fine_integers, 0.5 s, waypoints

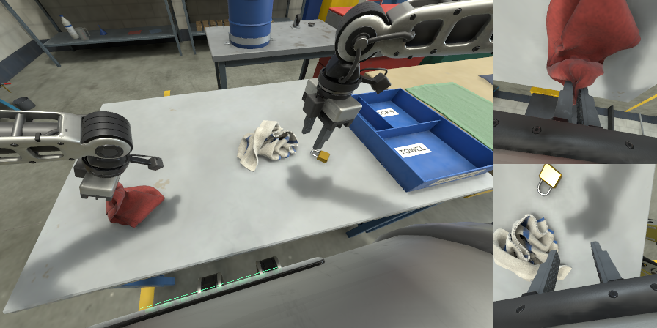R 358 -250 163, 0 0 -100, -100 -6 0, 46. L 371 270 91, 7 56 -82, -99 12 -1, 8. Base. Head -14 54. Camera 111 -18 453, 57 -14 -81, -24 -97 0
35785,-24964,16282,-22807,21569,-69,4558,37133,27041,9090,-17555,19652,5340,794,0,0,0,-2454,9421

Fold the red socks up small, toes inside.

35762,-24979,16295,-22806,21567,-54,4558,36413,21990,4118,-17489,19607,5487,530,0,0,1,-2453,9420
